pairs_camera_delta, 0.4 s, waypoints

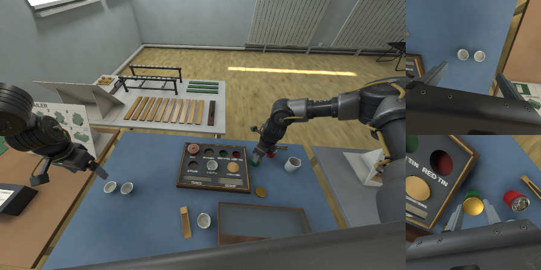R 279 111 730, 0 65 76, 72 -53 45, 44. L -396 130 506, 0 65 76, -98 -15 13, 110. Base. Camera 693, 0 -65 -76

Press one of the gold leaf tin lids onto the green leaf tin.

R: position x=+0 y=+7 z=+8 rotation rx=+0.1 ry=+0.0 rz=+0.1 grip=-10 | L: position x=+0 y=+0 z=+0 | base forward=+0 left=+0 turn_left=+0.0
